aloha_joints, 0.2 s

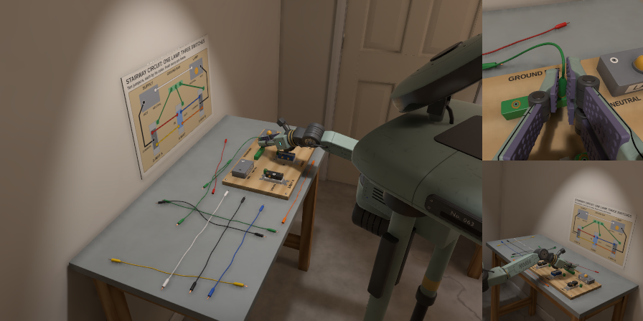R joints 79 75 -81 114 -124 43 26, 853 -115 65, 87 24 -43, 26 -96 0, 7. Torso joints 618. Base. Camera -180 715 823, 69 -48 -54, -58 -81 -2
[1.378, 1.313, -1.417, 1.997, -2.165, 0.751, 0.447, 0.06, 0.618, 0.000, 0.000, 0.000]

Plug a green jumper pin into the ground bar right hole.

[1.373, 1.323, -1.420, 1.988, -2.144, 0.765, 0.443, 0.00, 0.617, 0.000, 0.000, 0.000]
